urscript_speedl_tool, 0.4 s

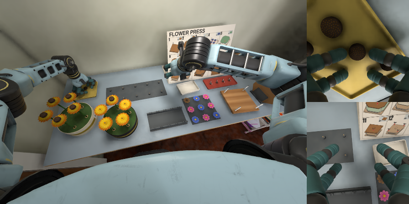R 106 367 387, -7 84 54, 99 0 13, 58, tips 19 -37 131, 19 37 131, -19 37 131, -19 -37 131. L -436 553 417, 0 100 0, 52 0 86, 27, tips 19 22 109, 19 -22 109, -19 -22 109, -19 22 109. Base. Camera 550, 0 86 51, 100 0 0

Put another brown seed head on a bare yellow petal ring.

speedl(in_tool([0.000, 0.001, 0.000, 0.00, 0.00, 0.00]), a=5) # right
rq_move(124) # right
set_thumb([0.000, 0.000, 0.000]) # right
set_index([0.000, 0.000, 0.000]) # right
set_middle([0.000, 0.000, 0.000]) # right
set_ring([0.000, 0.000, 0.000]) # right
speedl(in_tool([0.000, -0.002, 0.006, 0.01, 0.02, -0.02]), a=5) # left
rq_move(211) # left
set_thumb([0.000, -0.006, -0.001]) # left
set_index([0.000, 0.011, -0.001]) # left
set_middle([0.000, 0.010, -0.001]) # left
set_ring([0.000, -0.009, -0.001]) # left
set_base([0.000, 0.000, 0.000])
